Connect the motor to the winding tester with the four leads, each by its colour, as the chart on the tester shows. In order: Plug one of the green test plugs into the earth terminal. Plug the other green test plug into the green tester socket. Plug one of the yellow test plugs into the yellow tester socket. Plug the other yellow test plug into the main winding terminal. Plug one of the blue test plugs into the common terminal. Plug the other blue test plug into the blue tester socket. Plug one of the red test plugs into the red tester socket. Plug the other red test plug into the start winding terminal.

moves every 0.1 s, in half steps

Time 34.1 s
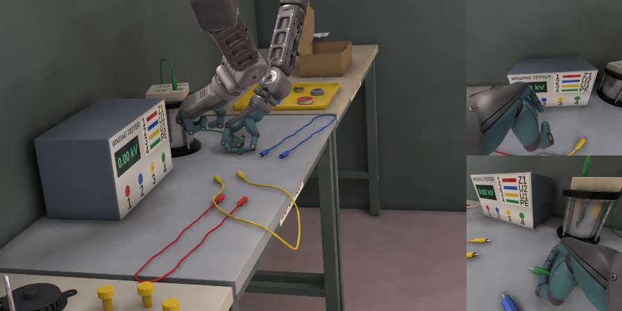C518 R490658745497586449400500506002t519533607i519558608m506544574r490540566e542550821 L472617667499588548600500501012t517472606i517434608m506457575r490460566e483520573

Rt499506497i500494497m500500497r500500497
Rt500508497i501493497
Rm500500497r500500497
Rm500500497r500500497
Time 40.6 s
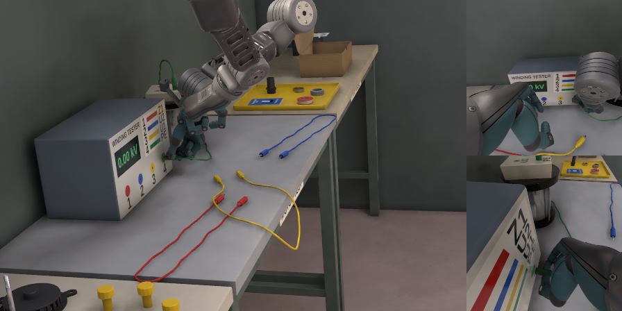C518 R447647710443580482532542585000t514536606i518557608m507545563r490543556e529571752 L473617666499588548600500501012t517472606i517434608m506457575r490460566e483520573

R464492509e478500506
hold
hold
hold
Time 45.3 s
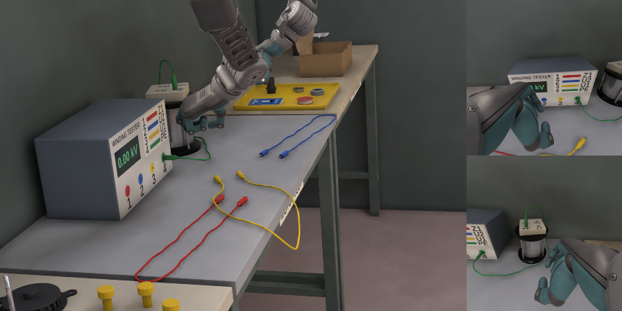C518 R500617763474588460417500555012t517528606i517566608m507543574r490540566e556521837 L472617667499588548600500501012t517472606i517434608m506457575r490460566e483520573

B500484500
B500471500
B500465500
B499472500
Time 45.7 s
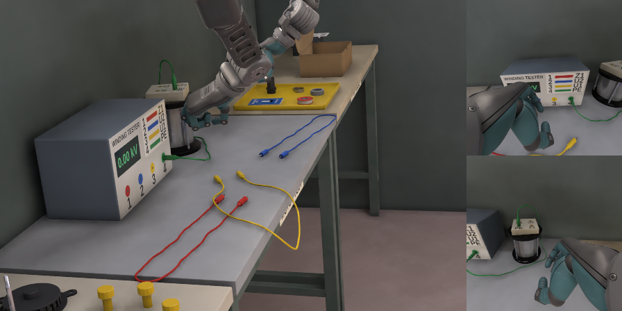C518 R503617772474588460417500555012t517528606i517566608m507543574r490540566e558521846 L474617676499588548600500501012t517472606i517434608m506457575r490460566e485520582

B499486500
hold
R497502494
hold
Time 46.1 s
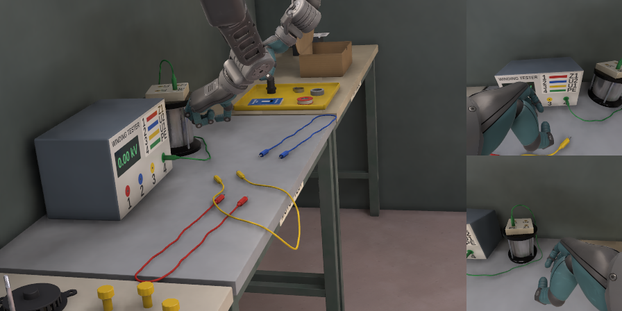C518 R504617775474588460417500555012t517528606i517566608m507543574r490540566e560521849 L475617679499588548600500501012t517472606i517434608m506457575r490460566e487520586

hold
hold
L505524507500490500500
L510548515502480501500
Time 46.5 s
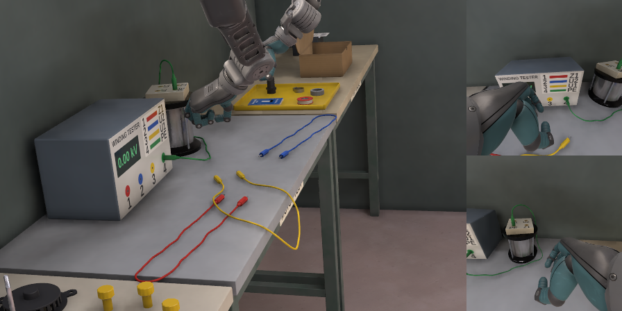C518 R504617775474588460417500555012t517528606i517566608m507543574r490540566e560521849 L475618679498588548600500503012t517472606i517434608m506457575r490460566e488522586

L517570526503472499500
L516576528504468500500
L516582528503466502500
L515584525502468501500
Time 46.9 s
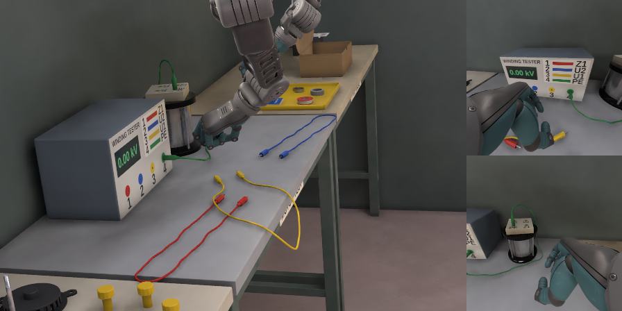C518 R504617775474588460417500555012t517528606i517566608m507543574r490540566e560521849 L479633684488586549597500524012t517472606i517434608m506457575r490460566e501538595

L511576518500478500500
L502562508
L500536500500498500500
hold
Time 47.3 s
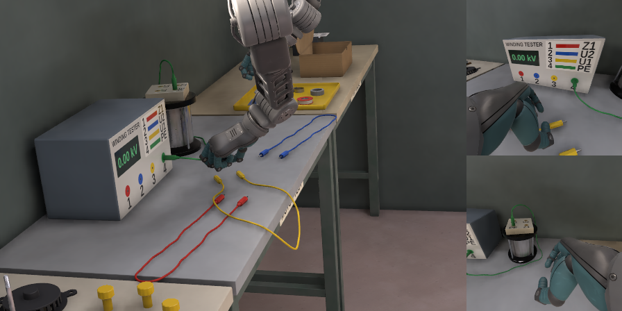C518 R504617775474588460417500555012t517528606i517566608m507543574r490540566e560521849 L480645687483586547594501534012t517472606i517434608m506457575r490460566e507547603

hold
L500500500
hold
hold
hold
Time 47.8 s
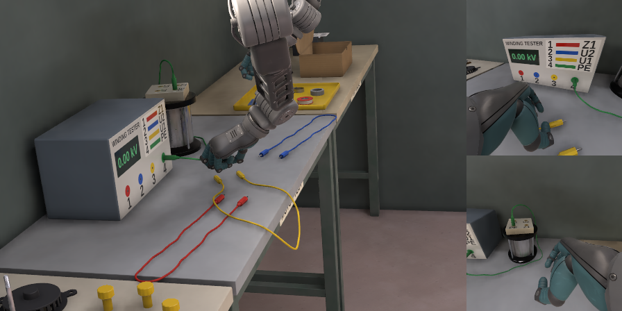C518 R504617775474588460417500555012t517528606i517566608m507543574r490540566e560521849 L480646687483586548594500534012t517472606i517434608m506457575r490460566e507547604

L488520516
L480540530500502500500e491532532
L478548534500504500500
L485542521
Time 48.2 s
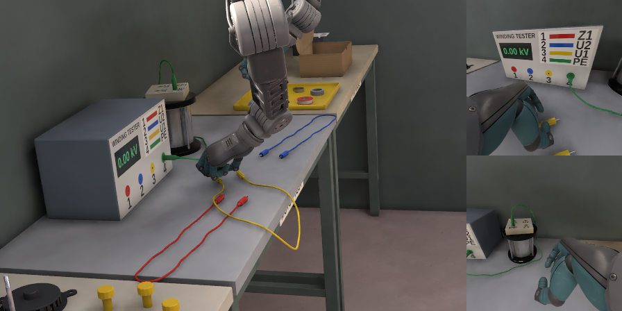C518 R504617775474588460417500555012t517528606i517566608m507543574r490540566e560521849 L476653692483586548595500532012t517472606i517434608m506457575r490460566e506552609

L496536507
L499532502
L499520502
L500508500
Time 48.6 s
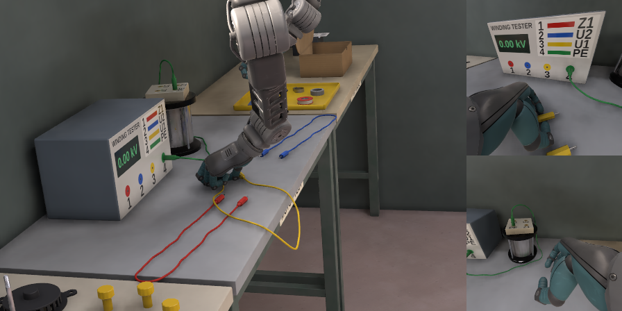C518 R504617775474588460417500555012t517528606i517566608m507543574r490540566e560521849 L476658692484586548595500532012t517472606i517434608m506457575r490460566e506555613

hold
Lt500495500i500505500
hold
Li501505500
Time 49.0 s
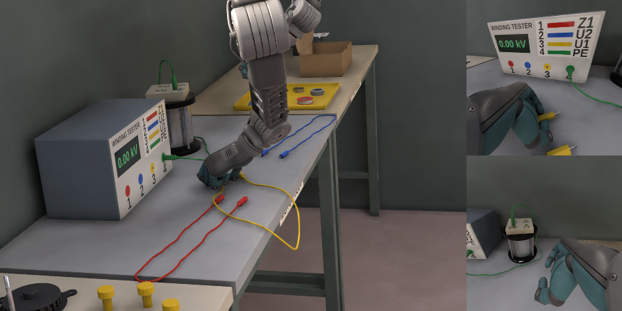C518 R504617775474588460417500555012t517528606i517566608m507543574r490540566e560521849 L476658692484586548595500532006t517468606i518438608m506457575r490460566e506555613

Lt500498500i501505500
Li501505500
Lt500498500i500505500
Lt500501499i500501499
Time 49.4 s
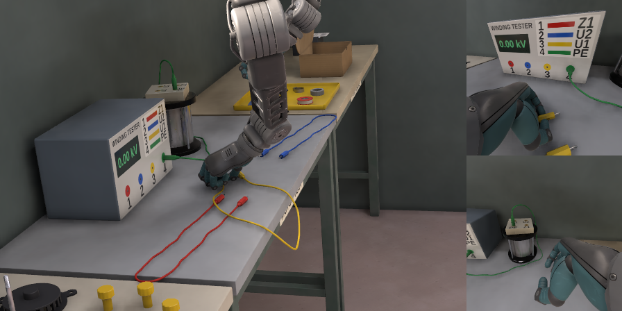C518 R504617775474588460417500555012t517528606i517566608m507543574r490540566e560521849 L476658692484586548595500532002t517467607i518442609m506457575r490460566e506555613

Lt500498498i500503498m500500498r500500499
Lt501495497i501505496m500500497r500500497
Lt501494497m500500497
Lt501493497i501507497m500500497r500500497
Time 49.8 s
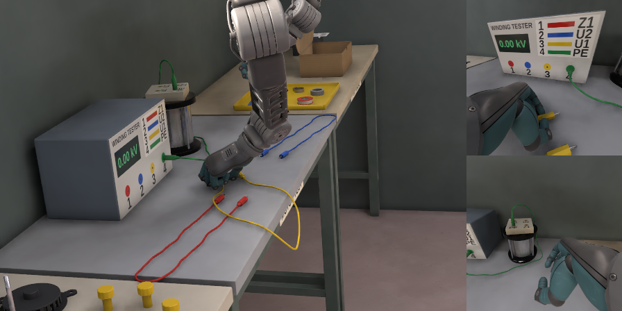C518 R504617775474588460417500555012t517528606i517566608m507543574r490540566e560521849 L476658692484586548595500532001t518466605i519443607m506457572r490460563e506555613

Lm500500497r500500497
Lm500500497
Lm500500497r500500497
Lm500500497
Lm500500497r500499497
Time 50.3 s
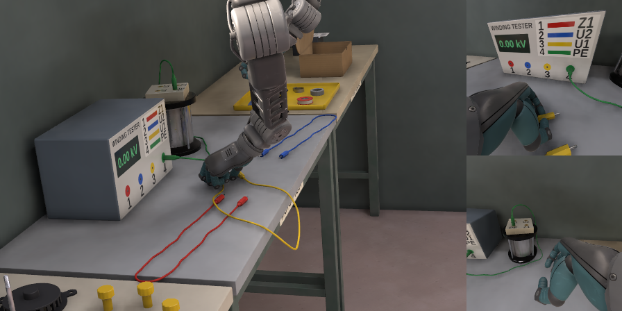C518 R504617775474588460417500555012t517528606i517566608m507543574r490540566e560521849 L476658692484586548595500532001t518466606i518443608m506457567r490460559e506555613

L500486500t501491496i502510495m500500497
L498460499500498500500t501490495i502511494r500499498
L492440498501492498500t501488495i502512494m500499498r500499499
L485432498503480495500t501488494
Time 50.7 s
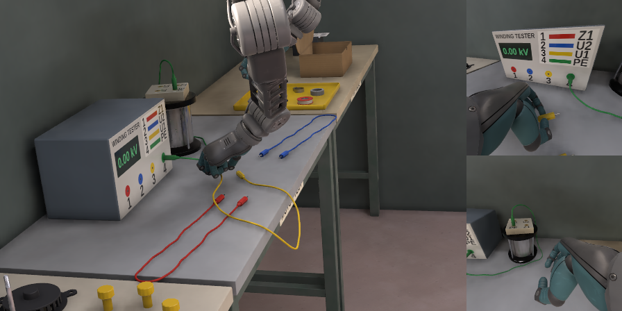C518 R504617775474588460417500555012t517528606i517566608m507543574r490540566e560521849 L475650692483586548594499535001t517466606i521444608m506456564r490458557e507552609

L477434496504470493500i502512493r500499499
L474438497504462493500m500499499e512490491
L471446495504460493500t502489494i498510493r500499499
L468452495504460493500t502491495i499509494
